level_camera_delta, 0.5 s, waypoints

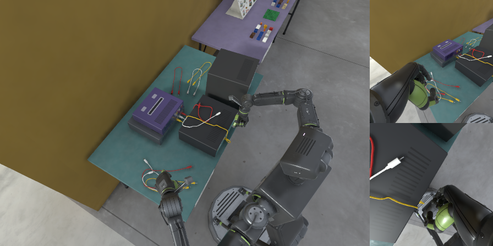R 312 1245 699, -41 66 -63, 46 75 48, 12, tips 17 28 106, 17 66 108, 7 44 74, -10 40 66, -22 39 60. L -53 972 286, 30 91 30, 70 1 -71, 11, tips 18 -28 106, 17 -66 108, 7 -43 74, -10 -40 66, -21 -40 59. Base. Camera 1391, 0 86 51, 100 0 0

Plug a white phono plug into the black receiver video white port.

R480410523521469492499t500500500i499500500m500500500r500500500l500500500 L500500500500500500501t500500500i500500500m500500500l500500500 B500500500
